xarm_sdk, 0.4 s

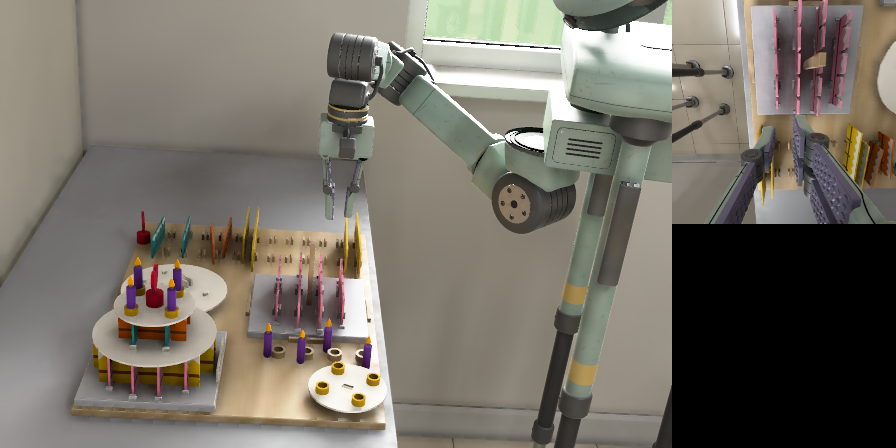R 541 165 968, 1 0 -100, 98 20 1, 18. Camera 336 1499 1570, 14 -89 -43, -98 -19 7
arm.set_servo_cartesian([541.3, 164.7, 967.5, 179.6, -0.1, 101.3])
arm.set_gripper_position(127)

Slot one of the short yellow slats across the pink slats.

arm.set_servo_cartesian([541.8, 76.3, 925.6, 179.9, 0.3, 100.6])
